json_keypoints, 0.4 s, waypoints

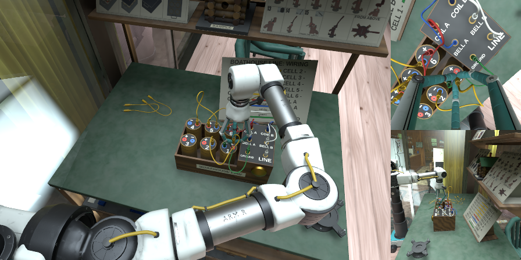R 518 -397 207, 0 0 -100, -100 -10 0, 5, tips 0 -5 199, 8 4 200, -11 6 200. Base. Camera -65 -389 992, 60 14 -78, 19 -98 -3
{"arm": {"points": [517.7, -397.3, 326.9, 530.0, -396.1, 206.9, 505.2, -398.6, 206.9], "thumb": [0.0, -5.1, 198.6], "index": [8.3, 4.0, 199.7], "middle": [-10.9, 5.7, 199.6]}, "base": [0.0, 0.0, 0.000]}

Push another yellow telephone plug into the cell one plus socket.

{"arm": {"points": [535.1, -402.0, 306.4, 531.1, -397.9, 186.1, 511.3, -399.9, 188.4], "thumb": [0.0, 2.7, 195.6], "index": [-4.6, -2.9, 194.7], "middle": [2.1, -1.2, 194.7]}, "base": [0.1, 0.1, 0.000]}
